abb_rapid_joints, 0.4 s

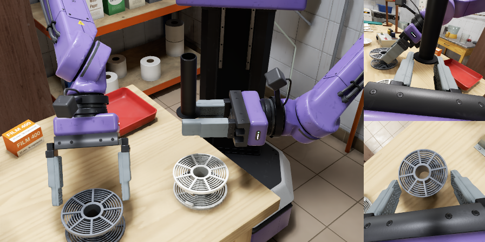R joints 103 31 56 67 84 38 18, 752 -215 50, 63 14 -77, 22 -98 0, 94. L joints 90 19 61 66 60 -52 62, 623 -79 113, 17 -99 2, -99 -17 0, 38. Torso joints 653. Camera 1188 -20 539, -79 -10 -61, -12 99 -1
T_ROB_R: MoveAbsJ [103.0,30.8,56.2,66.6,83.6,38.3,18.4], vmax, fine, tool0;
T_ROB_R: g_MoveTo 93.6;
T_ROB_L: MoveAbsJ [89.9,19.0,60.6,66.5,59.8,-51.9,61.7], vmax, fine, tool0;
T_ROB_L: g_MoveTo 38.1;
Set_torso [652.7];

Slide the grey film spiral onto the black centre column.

T_ROB_R: MoveAbsJ [98.4,26.1,59.0,56.9,87.7,38.7,11.9], vmax, fine, tool0;
T_ROB_R: g_MoveTo 94.0;
T_ROB_L: MoveAbsJ [89.9,19.0,60.6,66.5,59.8,-51.9,61.6], vmax, fine, tool0;
T_ROB_L: g_MoveTo 28.1;
